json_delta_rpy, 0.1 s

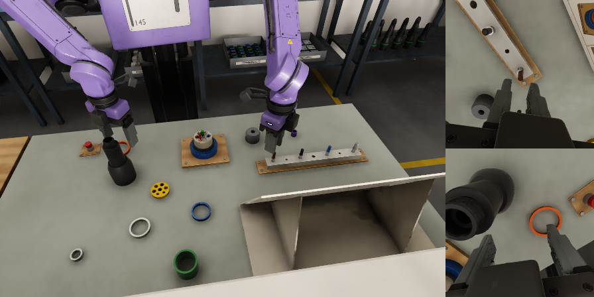R 456 -165 91, 0 0 -100, -58 -82 0, 74. L 585 237 88, 0 0 -100, 64 -77 0, 24. Base. Camera 1044 -5 601, -67 15 -72, 23 97 -2

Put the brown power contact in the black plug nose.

{"left": {"position": {"x": 0.0, "y": 0.2, "z": -4.0}}}
